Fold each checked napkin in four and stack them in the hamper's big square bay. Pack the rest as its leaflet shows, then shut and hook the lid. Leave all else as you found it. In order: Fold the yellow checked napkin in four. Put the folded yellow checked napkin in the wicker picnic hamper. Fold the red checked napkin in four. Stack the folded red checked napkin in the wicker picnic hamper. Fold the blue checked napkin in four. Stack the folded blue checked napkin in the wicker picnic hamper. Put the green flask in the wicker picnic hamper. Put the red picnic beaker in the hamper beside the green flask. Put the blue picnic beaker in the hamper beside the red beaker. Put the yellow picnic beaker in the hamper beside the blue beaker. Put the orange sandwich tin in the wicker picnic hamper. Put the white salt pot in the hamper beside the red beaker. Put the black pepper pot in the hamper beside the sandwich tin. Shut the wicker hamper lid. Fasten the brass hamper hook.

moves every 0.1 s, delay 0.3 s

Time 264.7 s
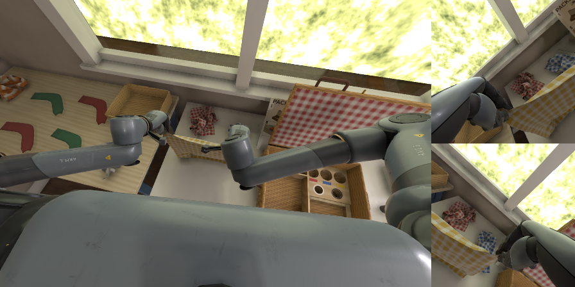C563 R518639320506600505522493597000t516547622i524553626m506547623r486543556e598574292 L449639337497600507477506403000t514457622i524446624m506449622r486457557e375561261 E506563

R497513485 L496513486
R497513486 L497513486
R497513486500500499500 L497512487501500500500
R497512487 L497512487
R497512487501500500500e493508499 L497512487
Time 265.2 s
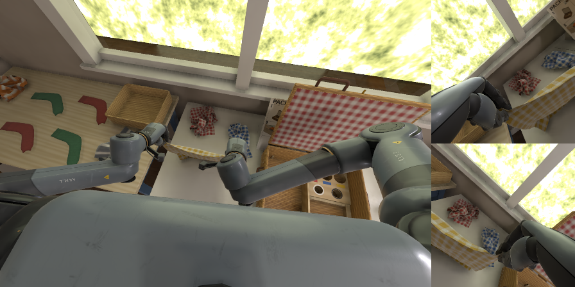C563 R516646312507599509522490597000t516546622i524553626m506547623r486543556e595581290 L447647328498599511478510403000t514457622i524446624m506449622r486457557e374563254 E506563

R497512487 L497512487
R497512487 L497513487
R497513487 L497512487501500500500
R498513487 L497512486
R497512487501500500500 L497512486
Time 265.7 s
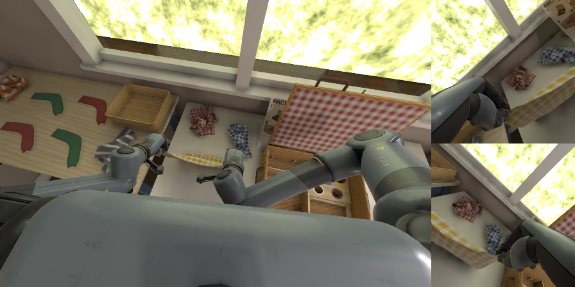C563 R514653305507599510522489597000t516546622i524553626m506547623r486543556e592586289 L445653321498599512478511403000t514457622i524446624m506449622r486457557e374565249 E506563

R497512486 L497512487
R497512487e492508497 L497512487
R497513487 L497513487
R497513487 L497513487
R498512487 L497512487
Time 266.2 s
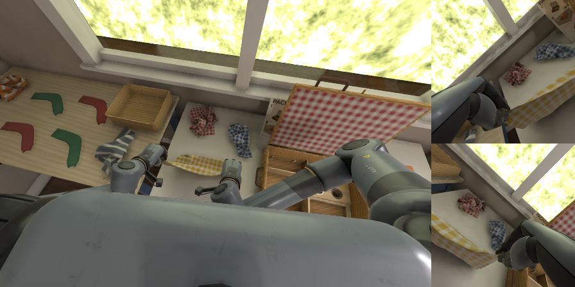C563 R512660298507599511523488597000t516546622i524553626m506547623r486543556e589592286 L444660314498599513478512403000t514457622i524446624m506449622r486457557e375568243 E506563

R497512487 L497512487e501502494
R497512487 L497512487
R497512487 L497512487
R497513486 L497512487
R497512486e492508496 L496512487
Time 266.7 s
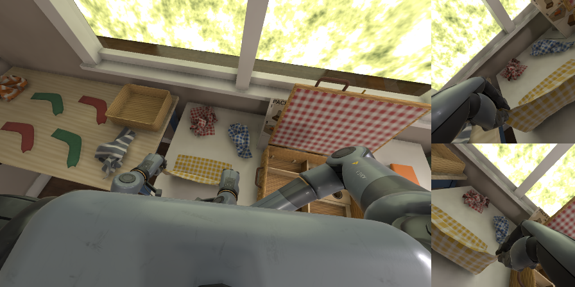C563 R511667291507599511523488597000t516546622i524553626m506547623r486543556e585597284 L442667307498599512478512403000t514457622i524446624m506449622r486457557e376570238 E506563

R497512486 L497512486
R497512487499500500500 L497512486
R497512487 L497512486
R497512485 L497512486499500500500
R497512485499500500500 L497511486
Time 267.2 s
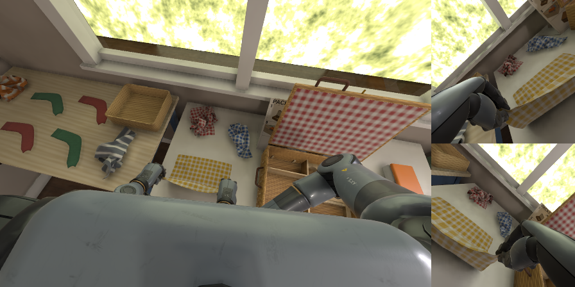C563 R509674283507599511523488597000t516546622i524553626m506547623r486543556e581602280 L440674299498599512477512403000t514457622i524446624m506449622r486457557e377572234 E506563

R497511486e496509488 L496511486
R497511486e499511482 L496511486
R497511486499500500500e501512479 L497511486499500500500
R498507491e501507486 L498507491
hold
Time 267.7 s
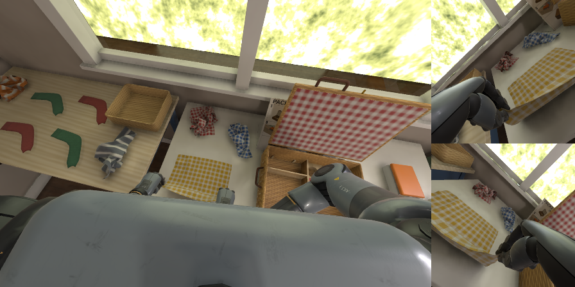C563 R507681275507599509523489597000t516546622i524553626m506547623r486543556e578607275 L438681291498599512478511403000t514457622i524446624m506449622r486457557e379574229 E506563

hold
hold
hold
hold
R501500500
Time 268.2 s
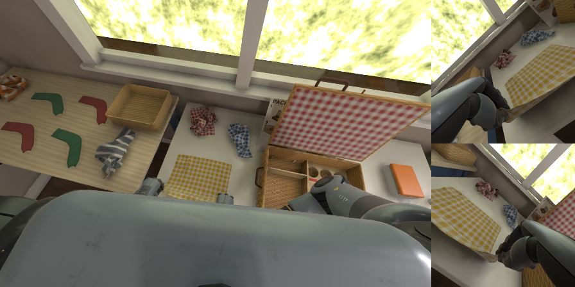C563 R506684271507599508523490597000t516546622i524553626m506547623r486543556e578610269 L438684288498599511478510403000t514457622i524446624m506449622r486457557e379575228 E506563

hold
hold
hold
hold
R502499509497500501500 L502499509498500501500
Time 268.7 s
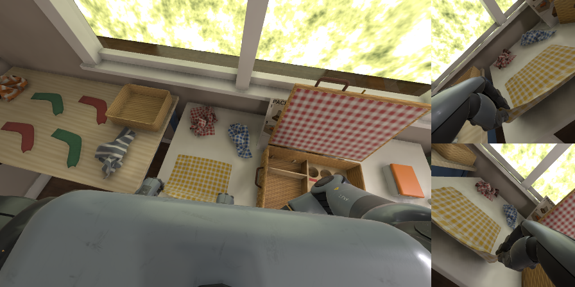C563 R507684272507599508523490597000t516546622i524553626m506547623r486543556e579610269 L438684288498599511478510403000t514457622i524446624m506449622r486457557e379575228 E506563

R504497517495500501500 L504498518495500502500
R505497521494500501500 L505497522493500502500e497504520
R505498522493500502500 L505498521493500501500e497503523
R504499520493500502500 L504499520494500501500
R504499519494500502500 L504499518494500502500
